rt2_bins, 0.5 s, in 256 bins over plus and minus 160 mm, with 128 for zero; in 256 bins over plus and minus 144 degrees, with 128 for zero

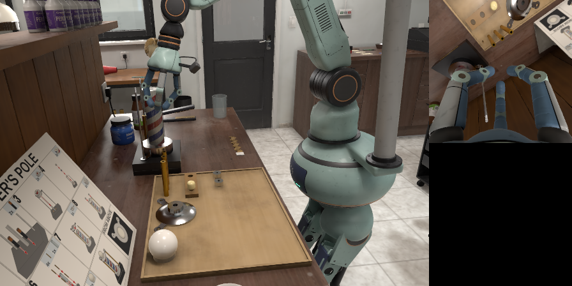R 528 95 249, 25 16 -95, 84 46 30, 26, tips 0 -21 146, 19 11 147, -18 11 146. Base. Camera 454 982 494, -8 -92 -39, -99 10 -3

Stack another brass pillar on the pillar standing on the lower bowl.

0 124 187 66 126 129 124 208 128 128 128 128 128 128 128 128 128 128 128 128
